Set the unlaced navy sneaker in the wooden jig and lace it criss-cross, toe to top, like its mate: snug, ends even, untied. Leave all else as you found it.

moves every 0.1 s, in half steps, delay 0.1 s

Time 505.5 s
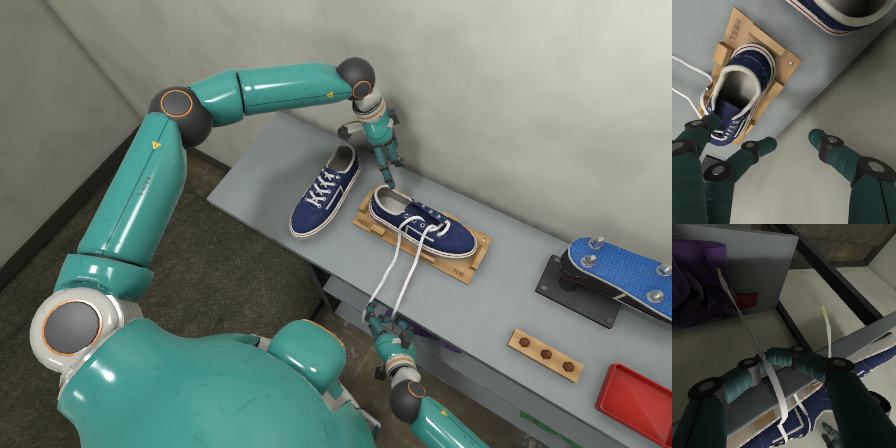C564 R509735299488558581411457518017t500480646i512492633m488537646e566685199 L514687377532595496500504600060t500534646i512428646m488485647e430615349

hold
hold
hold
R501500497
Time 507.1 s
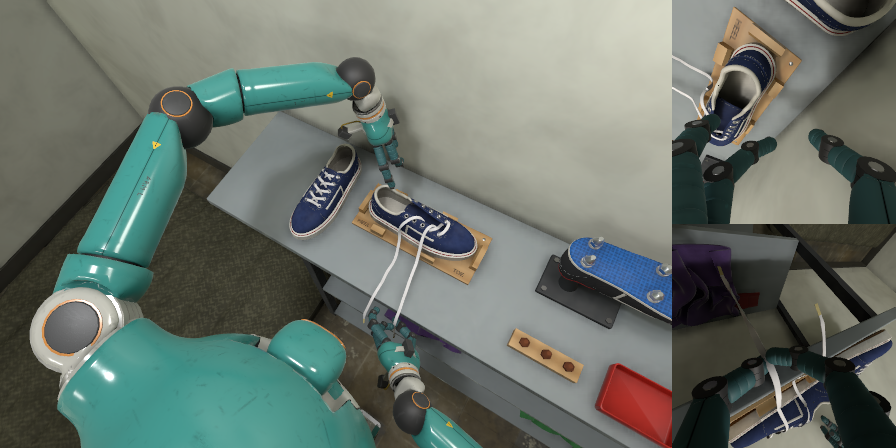C564 R510732294488558581411457518015t500483645i512492633m488537646e567682195 L514687377532595496500504600060t500534646i512428646m488485647e430615349

hold
hold
hold
hold
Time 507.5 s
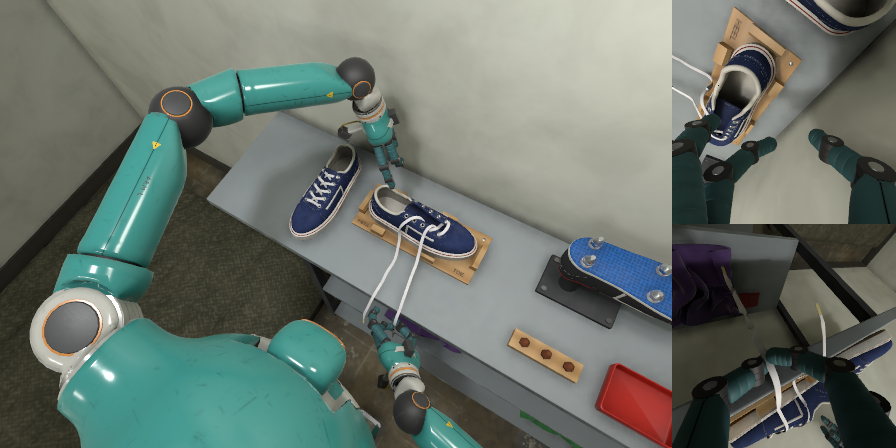C564 R510732294488558581411457518015t500483645i512492633m488537646e567682195 L514687377532595496500504600060t500534646i512428646m488485647e430615349

hold
hold
Lt500493500m500503500
Lt500495501
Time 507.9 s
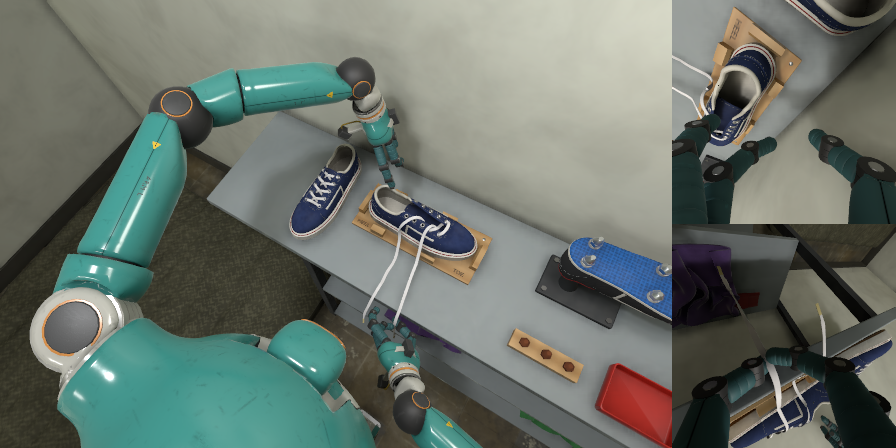C564 R510732294488558581411457518015t500483645i512492633m488537646e567682195 L514687377532595496500504600060t500534646i512428646m488485647e430615349

Lm500503500
Lt500495501
Lt500494500
Lt500494500
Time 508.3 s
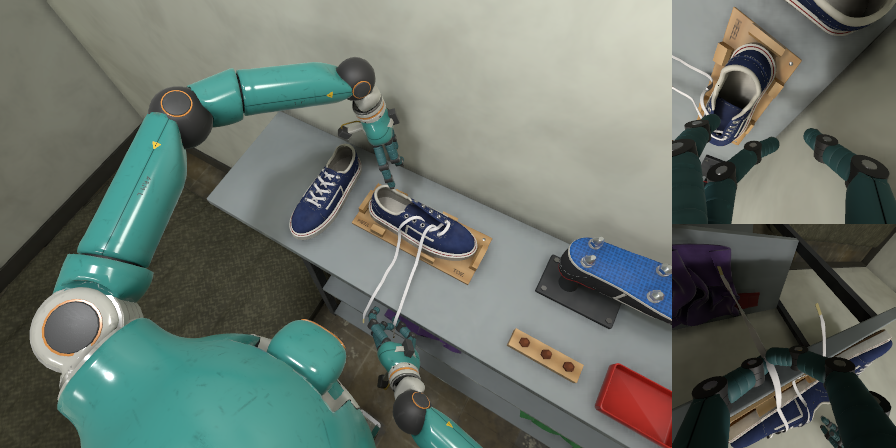C564 R510732294488558581411457518015t500483645i512492633m488537646e567682195 L514687377532595496500504600052t500527647i512428646m488488647e430615349

Lt500493500
Lt500493500
Lt500493499
Lt500492499
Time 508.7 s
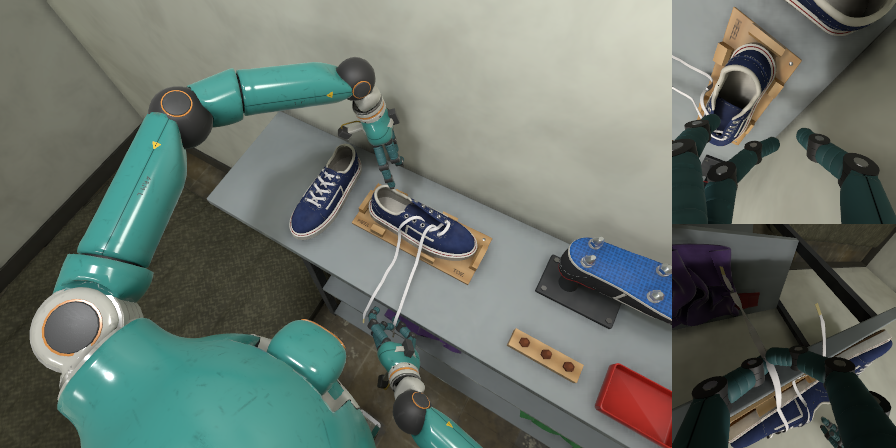C564 R510732294488558581411457518015t500483645i512492633m488537646e567682195 L514687377532595496500504600044t500519647i512428646m488488647e430615349

hold
hold
R501498497497498499500
R501496494492498498500
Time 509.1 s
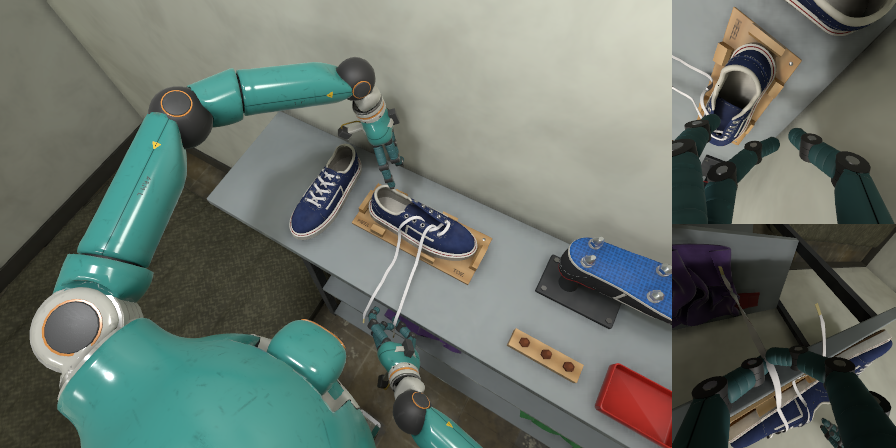C564 R510732294488558581411457518015t500483645i512492633m488537646e568682195 L514687377532595496500504600037t500513646i512428646m488488647e430615349

R504492491486498500500
R503488486479496501500
R504482483474494500500
R507478481469490500500
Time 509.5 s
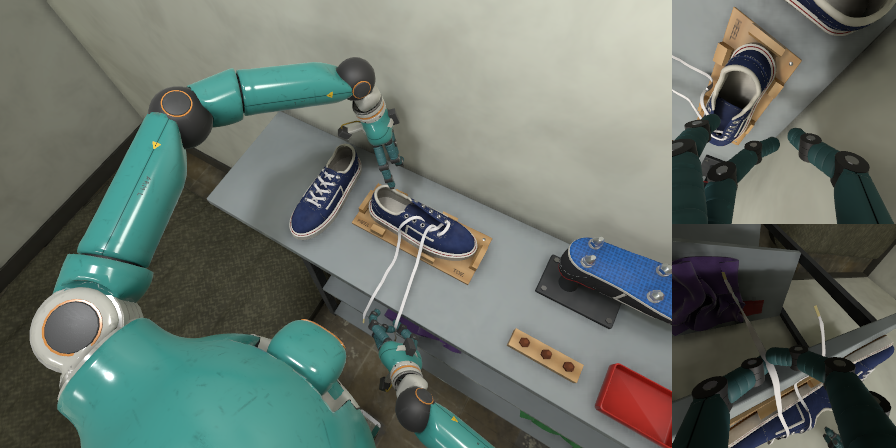C564 R511731292487565575411459520015t500483645i512492633m488537646e572678199 L514687377532595496500504600037t500512646i512428646m488488647e430615349

R511474481467488504500
R516468485467486507500
R521462489468482509500
R526456493470480512500
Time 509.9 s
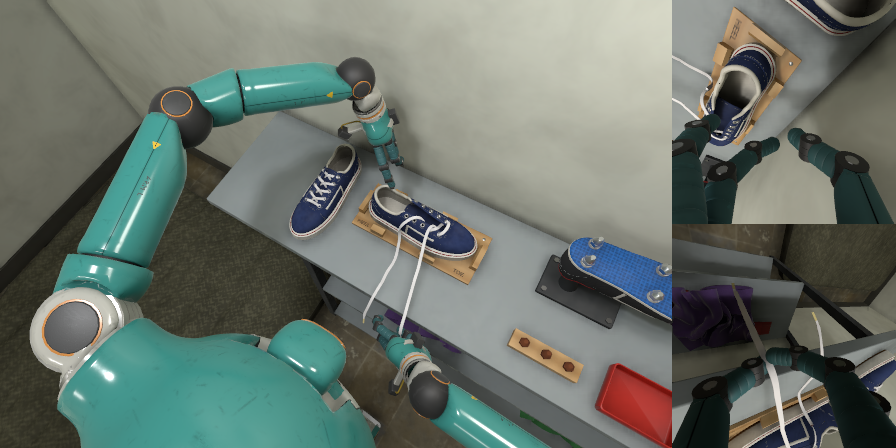C564 R513724287478581554410462522015t500483645i512492633m488537646e583659211 L514687377532595496500504600037t500512646i512428646m488488647e430615349

R533448496473482513500
R539440499474484512500
R544432503477488508500
R545424507478492507500
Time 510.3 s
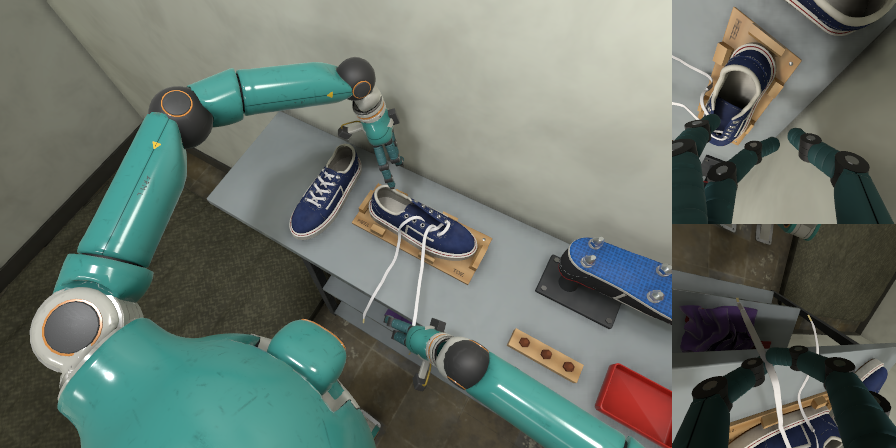C564 R521713286466588534411458519015t500483645i512492633m488537646e589636215 L514687377532595496500504600037t500512646i512428646m488488647e430615349

R541418512480500506500
R533416519481508503500
R524420527481516500500e498446520
R519422533483524499500
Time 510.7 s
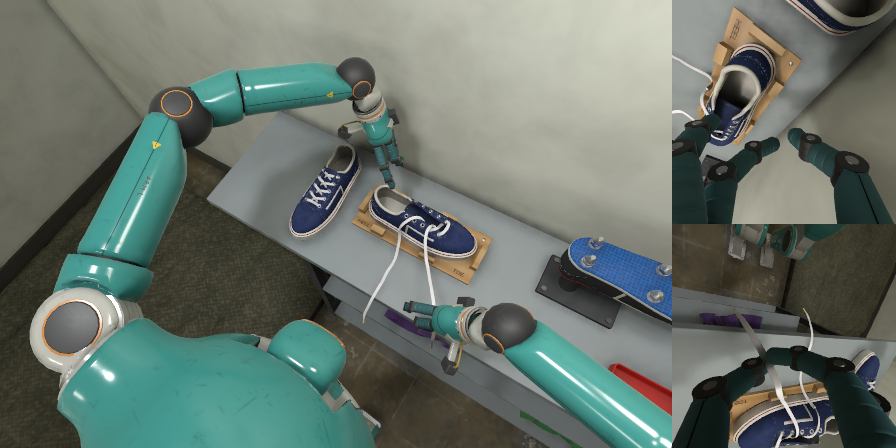C564 R529695289464591522413459527015t500483645i512492633m488537646e590623217 L514687377532595496500504600037t500512646i512428646m488488647e430615349

R510422538484530501500
R505424542484532501500
R505426544483534499500
R505426544485534498500
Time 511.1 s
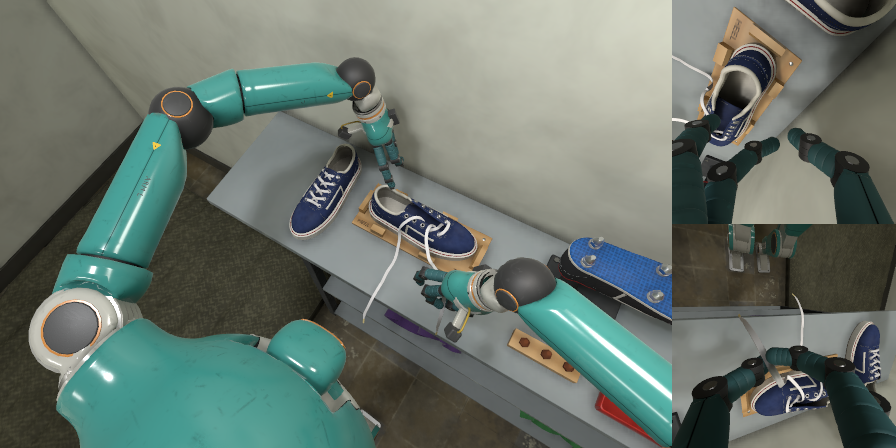C564 R531678297468593518422463550015t500483645i512492633m488537646e588614225 L514687377532595496500504600037t500512646i512428646m488488647e430615349

R503430546486534500500
R501436547487536501500e481462545
R502446548487536501500
R502452551489536502500
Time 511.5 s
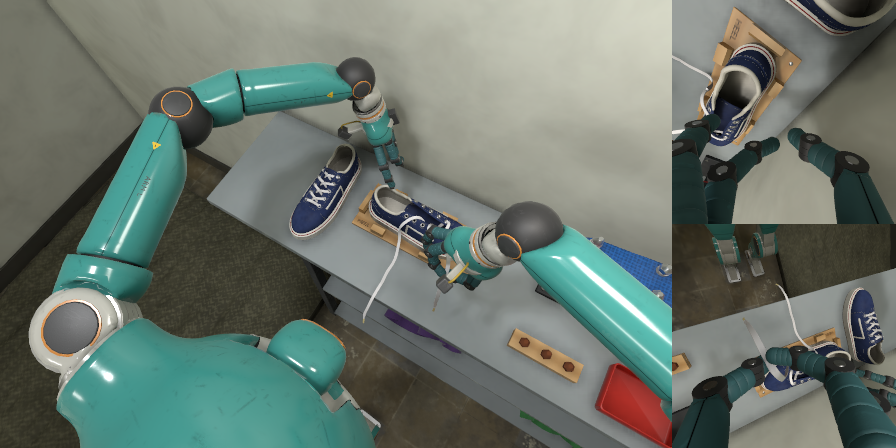C564 R532664307472595516438470573015t500483645i512492633m488537646e584607235 L514687377532595496500504600037t500512646i512428646m488488647e430615349

R500460552492536503500
R500468552495536503500
R500472552496536505500
R500474552496538505500
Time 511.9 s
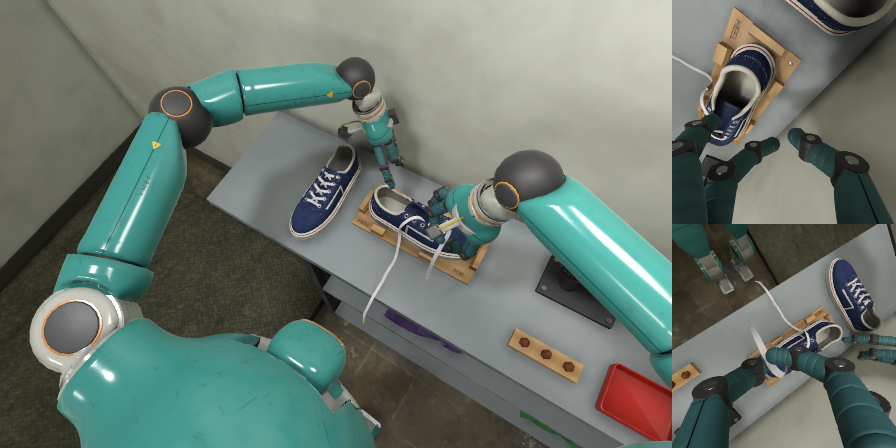C564 R532655318474595518461473588015t500483645i512492633m488537646e580603243 L514687377532595496500504600037t500512646i512428646m488488647e430615349

R498474553496538505500 L502504499
R498472553495536503500 L505508497
R500472552495536503500 L508514495
R500476548495538503500e473478532 L510520494
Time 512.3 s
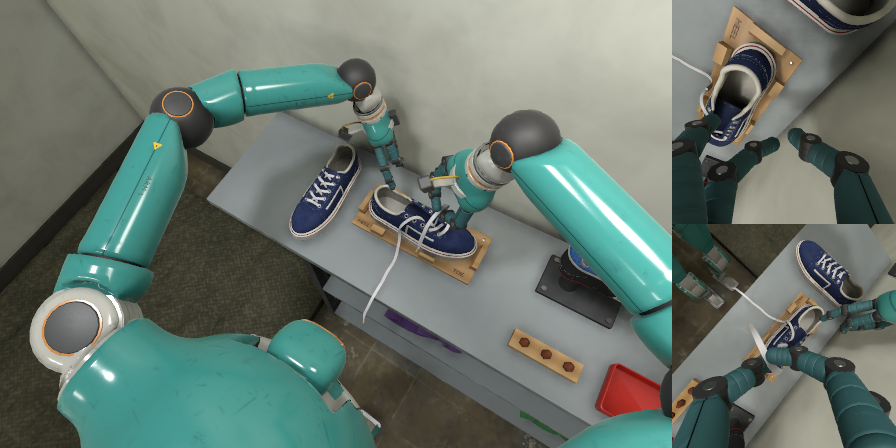C564 R532650328476595520485476596015t500483645i512492633m488537646e576601249 L515688377532595496500504600037t500512646i512428646m488488647e430615349

R501482539495538503500e476480525 L513526491
R503484534497536502500e478484521 L515530490
R504488526497536502500 L515526490
R505494518494538502500 L512522492
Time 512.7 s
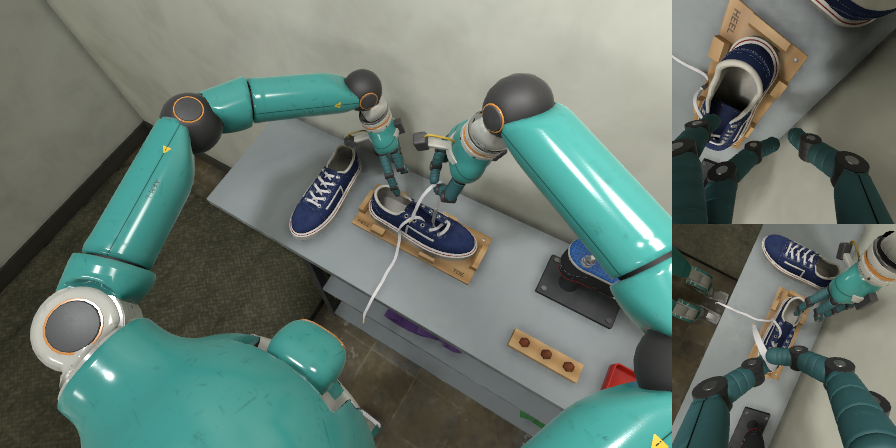C564 R532646337479595523512479597015t500483645i512492633m488537646e570597255 L518693375532595496500504600037t500512646i512428646m488488647e433618348

R506498513494538502500 L508518495
R505498511494536502500 L505510497
R506500510494536502500 L503506498
R506498510493536500500 L502502499
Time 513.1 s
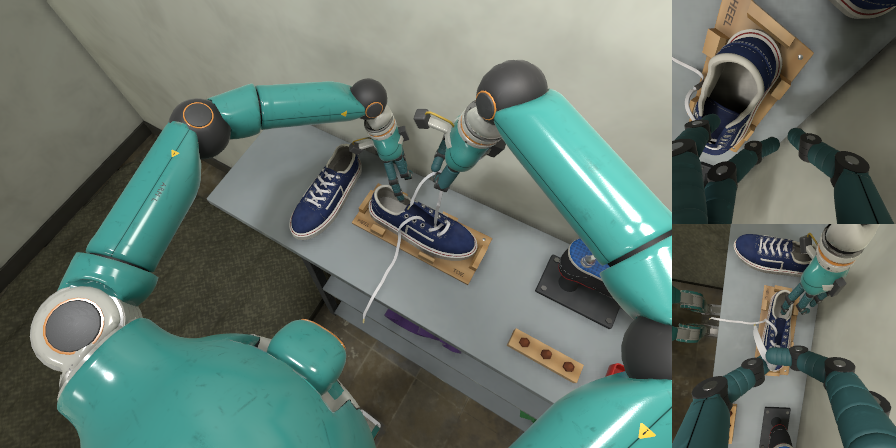C564 R533645341485596523542485589015t500483645i512492633m488537646e567595258 L520697374532595496500504600037t500512646i512428646m488488647e436621348

R508498509493538500500
R505500508493538500500e485484510
R505500508494536502500e483486511
R505498508494536502500
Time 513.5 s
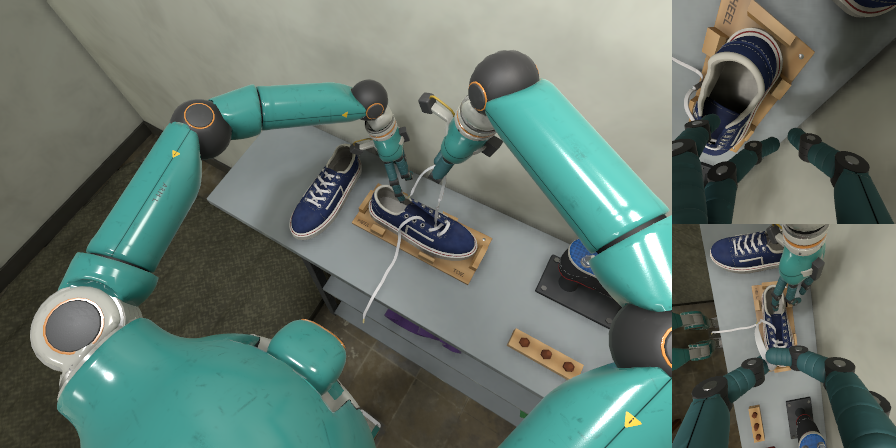C564 R535645343491597522566490575015t500483645i512492633m488537646e564593260 L520697374532595496500504600037t500512646i512428646m488488647e436621348

R506498510494536502500
R508504509491536501500
R508504509493538500500
R510506505494538502500
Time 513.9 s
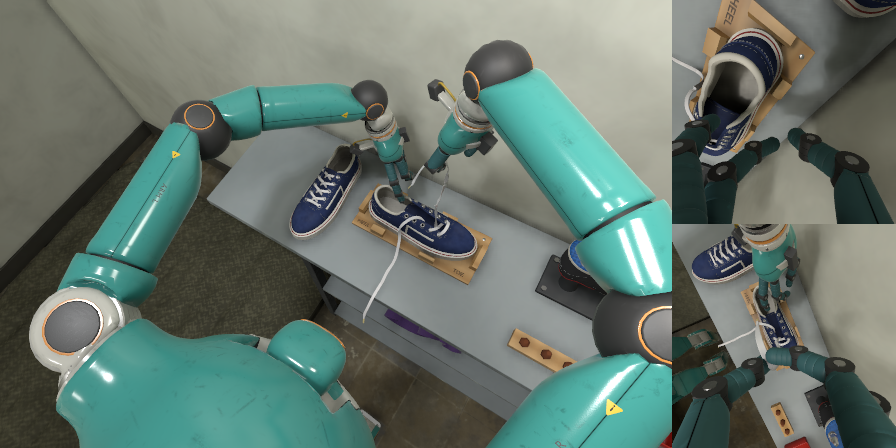C564 R537645344494598519582494558015t500483645i512492633m488537646e561592263 L520697374532595496500504600037t500512646i512428646m488488647e436621348

R519518500494536502500
R525530494492534503500
R530542491493530504500e512512497
R533552488495524503500e518516491 L500500500
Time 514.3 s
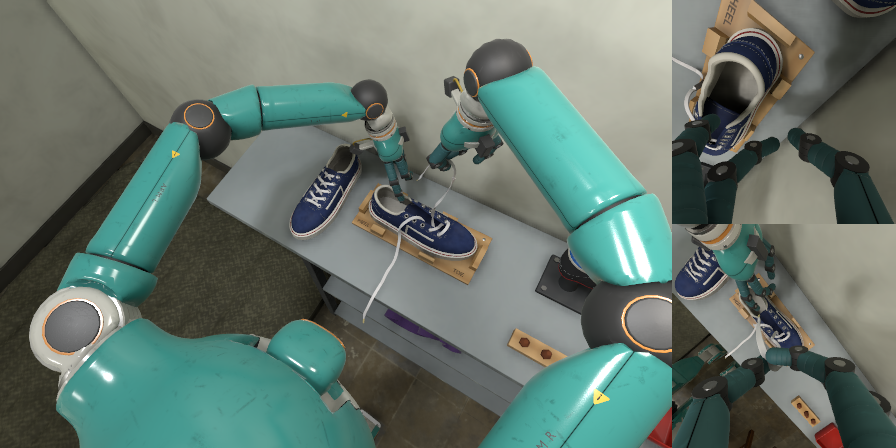C564 R541649344497599514595498531015t500483645i512492633m488537646e560594264 L520697374532595496500504600037t500512646i512428646m488488647e436621348

R534560486497516502500e522524490
R532558487499510503500e523526488
R526556488e521526492
R519550493500500500500
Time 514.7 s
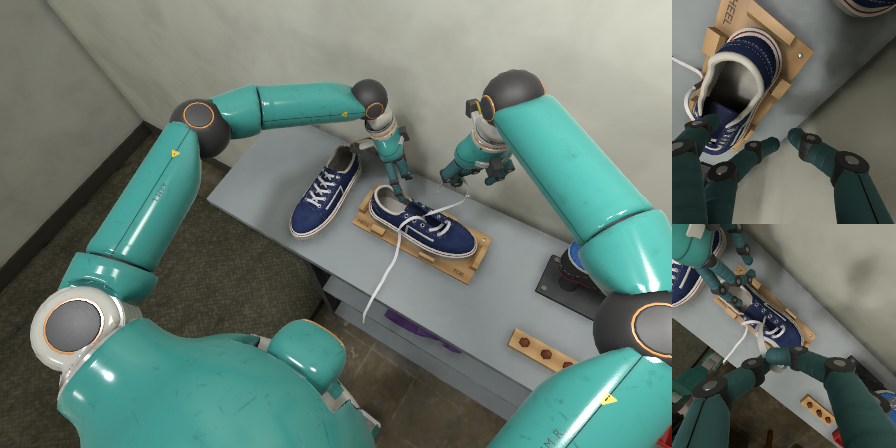C564 R548662341497599512598501520015t500483645i512492633m488537646e565599262 L520697374532595496500504600037t500512646i512428646m488488647e436621348

R511542495
R508532497500498500500
R505524497500498500500
R502516499
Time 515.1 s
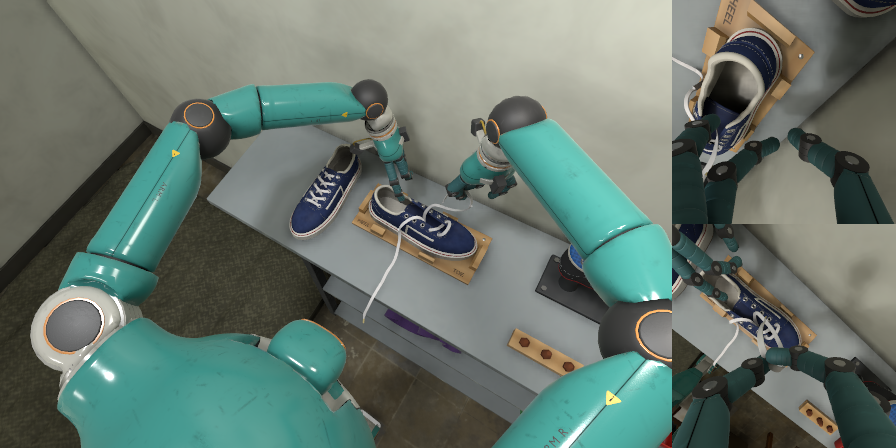C564 R551670340497599512598501521015t500483645i512492633m488537646e567603261 L520697374532595496500504600037t500512646i512428646m488488647e436621348

R500510500
R500506500
hold
R500500500
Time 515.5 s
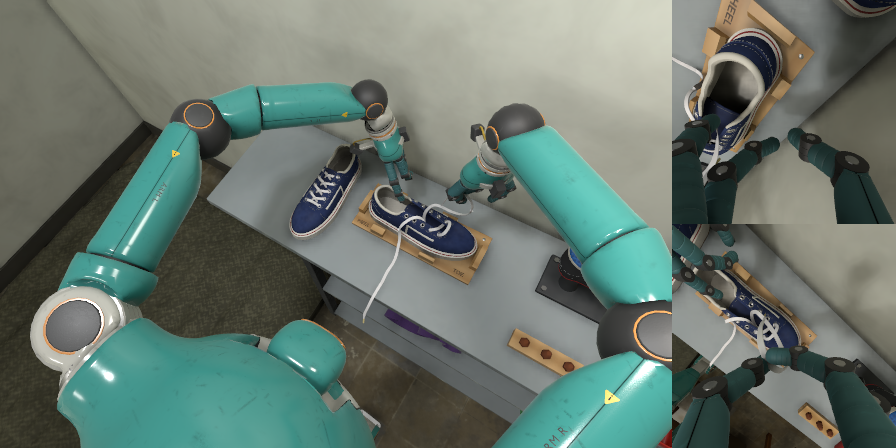C564 R551672340497599512598501521015t500483645i512492633m488537646e567604261 L520697374532595496500504600037t500512646i512428646m488488647e436621348

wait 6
R502500499
R501502497
R501502494
R501502494
R502502496
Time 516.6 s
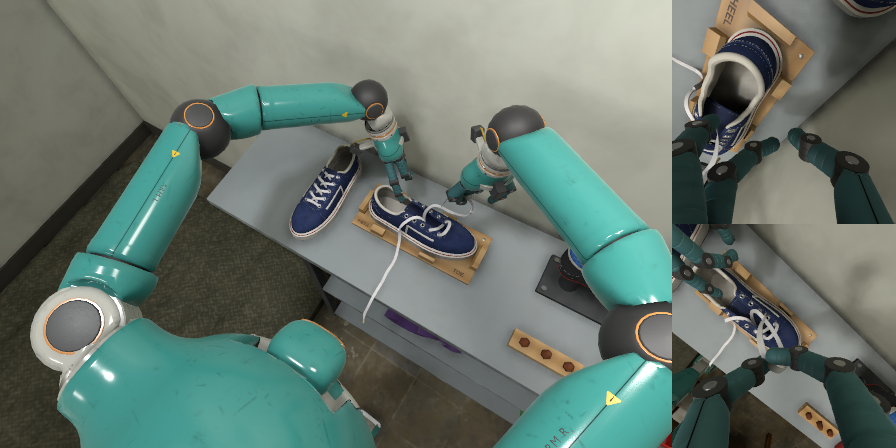C564 R551673339497599512598500521015t500483645i512492633m488537646e568604261 L520697374532595496500504600037t500512646i512428646m488488647e436621348

R501506497
R501506497
R502506496
R502506496
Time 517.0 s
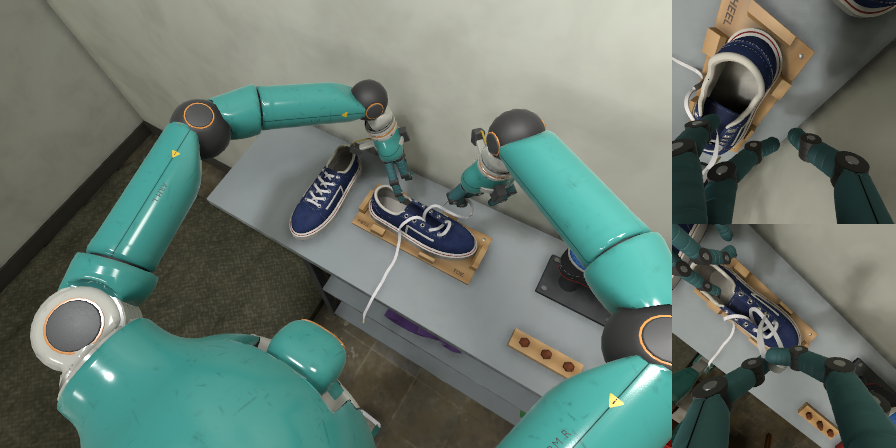C564 R551674339497599512598501521015t500483645i512492633m488537646e568604260 L520697374532595496500504600037t500512646i512428646m488488647e436621348

R501508497
R501508497
R501508497
R501508497
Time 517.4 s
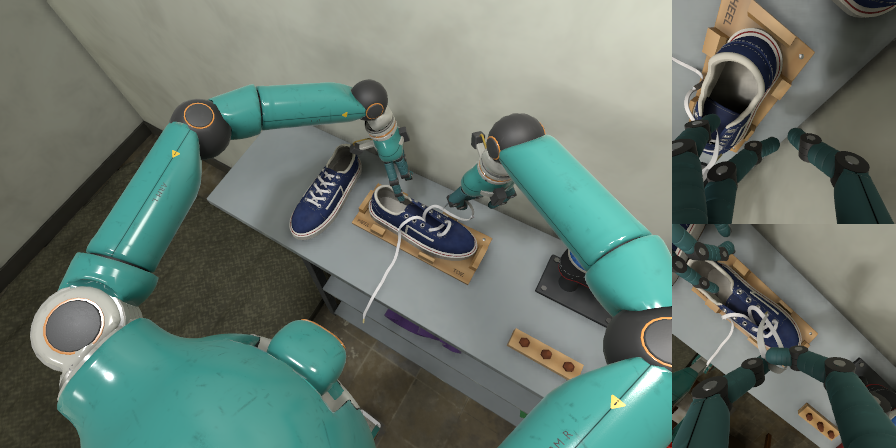C564 R551675338497599512598501521015t500483645i512492633m488537646e569605260 L520697374532595496500504600037t500512646i512428646m488488647e436621348

R502508499
R502508499
R499506498
R499504498
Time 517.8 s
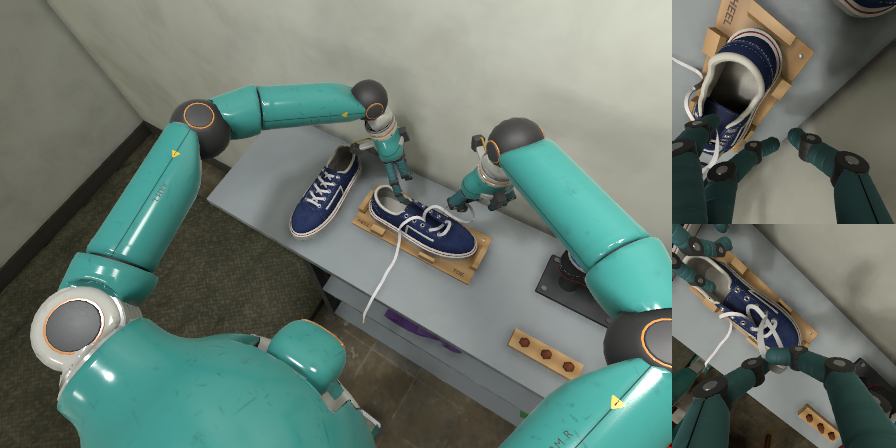C564 R551677338497599512598501521015t500483645i512492633m488537646e569605260 L520697374532595496500504600037t500512646i512428646m488488647e436621348

hold
R500502500
hold
hold
hold
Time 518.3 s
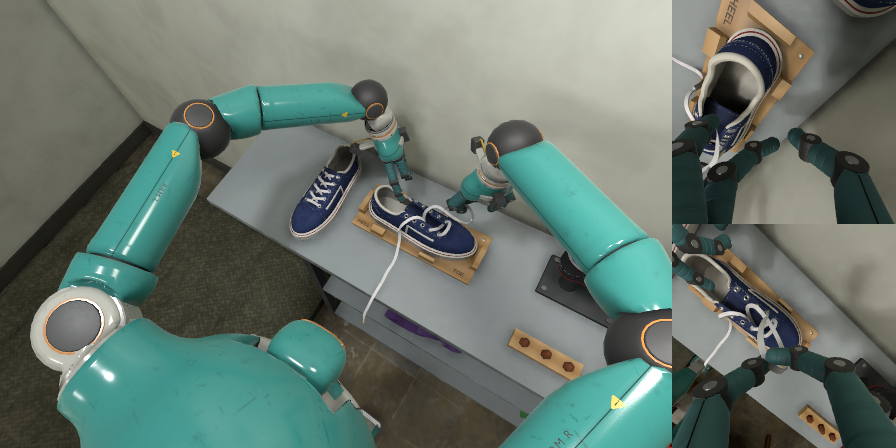C564 R551677338497599512598501521015t500483645i512492633m488537646e569606260 L520697374532595496500504600037t500512646i512428646m488488647e436621348

hold
R499500498
R498500497
R498498497
R498500497
R497500495
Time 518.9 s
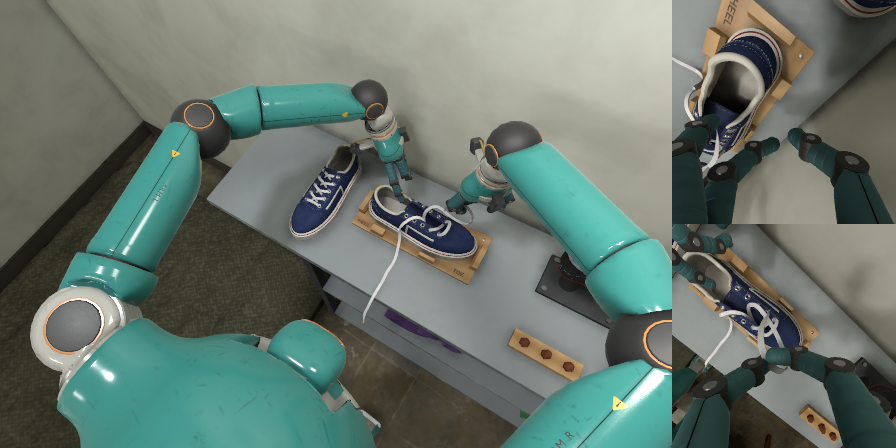C564 R551677337497599512598500521015t500483645i512492633m488537646e570605259 L520697374532595496500504600037t500512646i512428646m488488647e436621348

R497502495
R495502496
R495502496
R498502497
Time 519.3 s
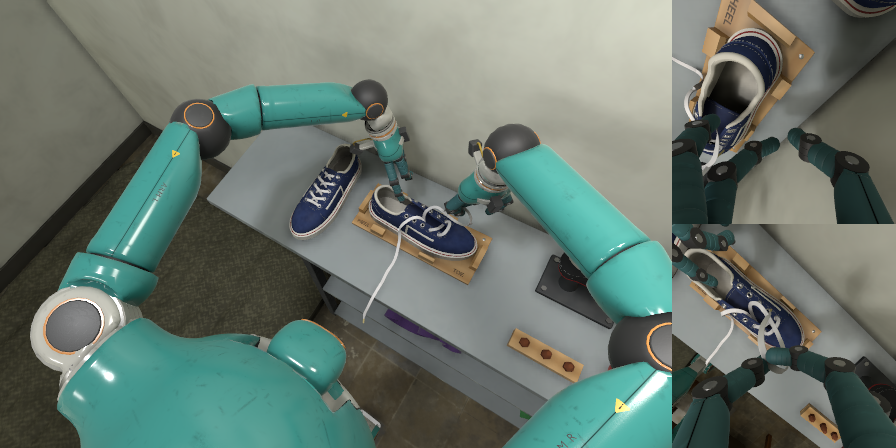C564 R550678336497599512598500521015t500483645i512492633m488537646e570605259 L520697374532595496500504600037t500512646i512428646m488488647e436621348

hold
R499502498
hold
hold
hold
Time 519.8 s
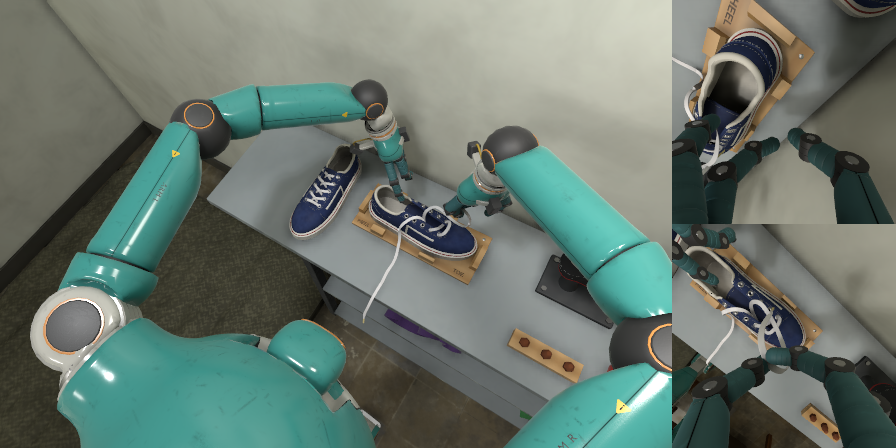C564 R550678336497599512598501521015t500483645i512492633m488537646e570605259 L520697374532595496500504600037t500512646i512428646m488488647e436621348

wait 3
R499498498
R496498498
R496500498
R496500498
R497500495e499492498
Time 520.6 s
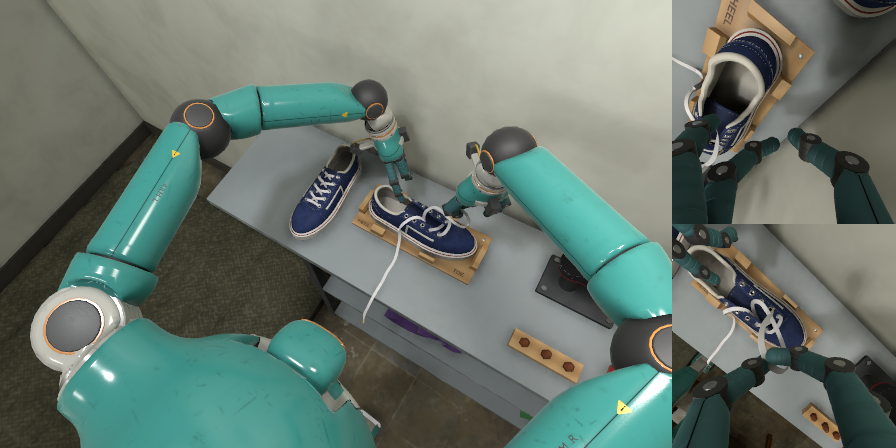C564 R549678335497599512598501521015t500483645i512492633m488537646e570605258 L520697374532595496500504600037t500512646i512428646m488488647e436621348

R497500495
R496502498
hold
R497502499
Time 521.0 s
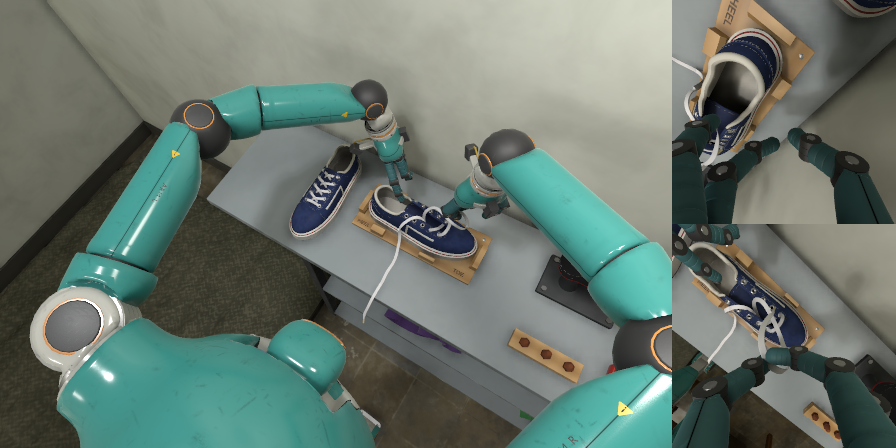C564 R548678335497599512598500521015t500483645i512492633m488537646e570604258 L520697374532595496500504600037t500512646i512428646m488488647e436621348

hold
hold
hold
hold
hold
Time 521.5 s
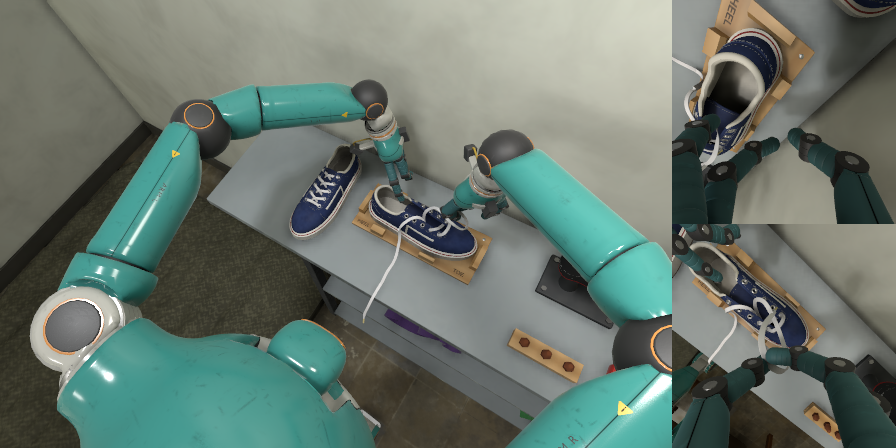C564 R548678334497599512598500521015t500483645i512492633m488537646e570604258 L520697374532595496500504600037t500512646i512428646m488488647e436621348

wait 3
R499500498
R496500498
hold
R496500498
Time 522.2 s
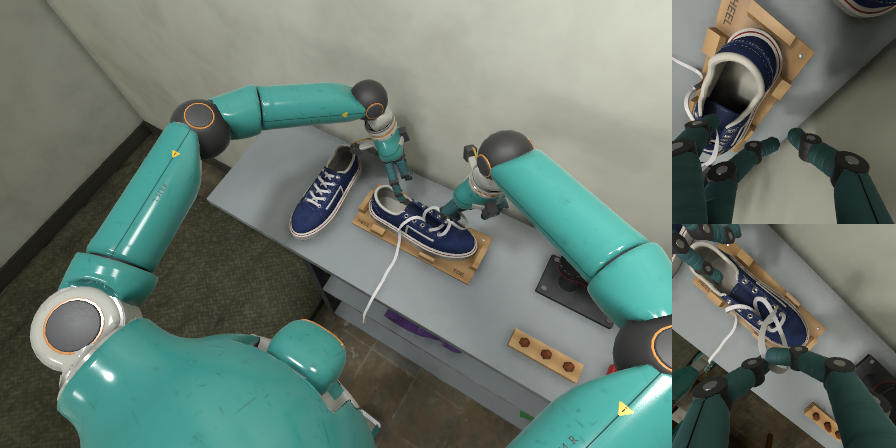C564 R548678334497599512598501521015t500483645i512492633m488537646e570604258 L520697374532595496500504600037t500512646i512428646m488488647e436621348

R495500496
R495500496
R496502498
hold
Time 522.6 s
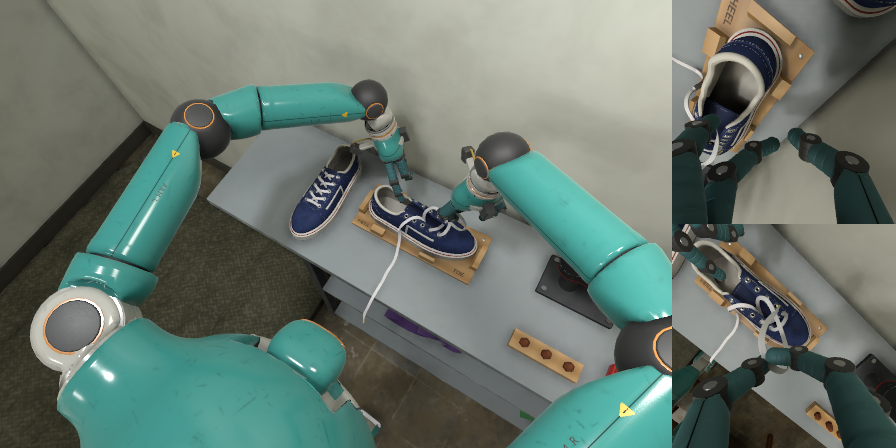C564 R547678333497599512598501521015t500483645i512492633m488537646e570604258 L520697374532595496500504600037t500512646i512428646m488488647e436621348

R498502497
R498502497
R499502498
hold
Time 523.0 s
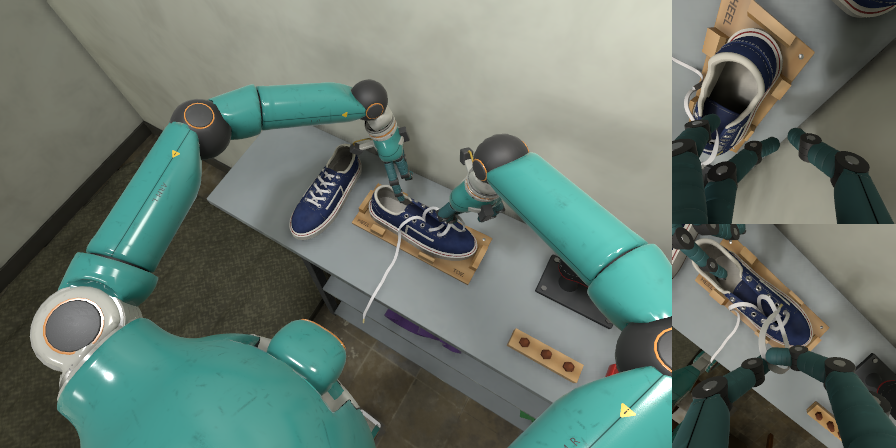C564 R546679333497599512598501521015t500483645i512492633m488537646e571604257 L520697374532595496500504600037t500512646i512428646m488488647e436621348

hold
hold
R500496500 L507500500501500497500
R500492500 L517498501500502493500
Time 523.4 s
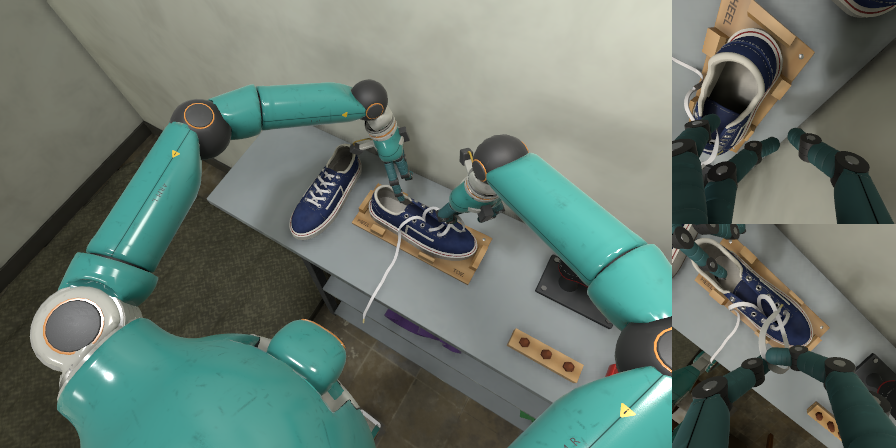C564 R546679333497599512598501521015t500483645i512492633m488537646e570604257 L520697374532595496500504600037t500512646i512428646m488488647e436621348

R501488502 L530496502499504484500
R501484502 L541496505499504479500
R499482503 L544500503499504479500
R499484503 L548502498501502483500
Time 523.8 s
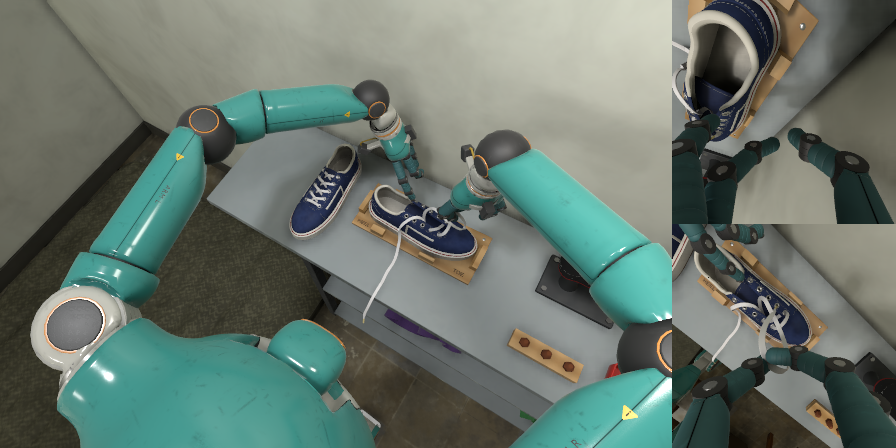C564 R546675333497599512598500521015t500483645i512492633m488537646e570602257 L528696375544590495504504600037t500512646i512428646m488488647e437625347

R502488503 L543506494500502488500
R506492506499498498500 L537510491
R506496510 L526512486
R508498512 L517510482
